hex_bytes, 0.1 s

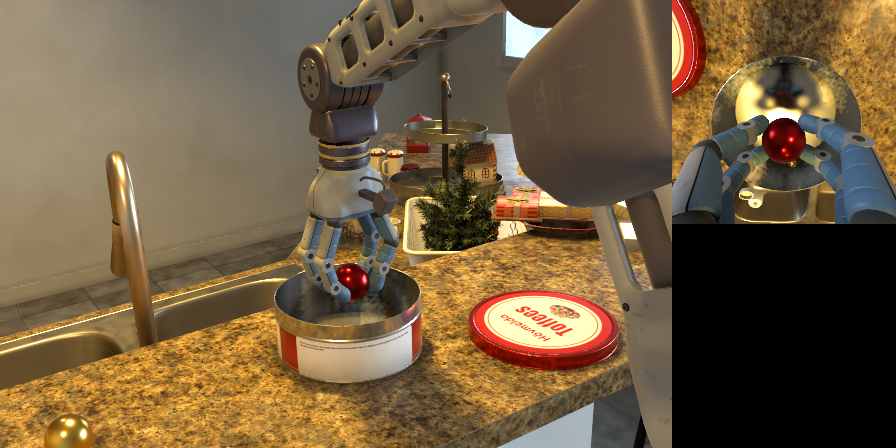R -3 384 852, 0 100 1, -83 0 -56, 30, tips 19 -23 146, 18 23 146, -18 23 146, -18 -23 146. Camera 477, -2 34 94, 100 5 0

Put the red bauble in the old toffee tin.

7F58018B1800800800E19800800800800800800800800800800800800
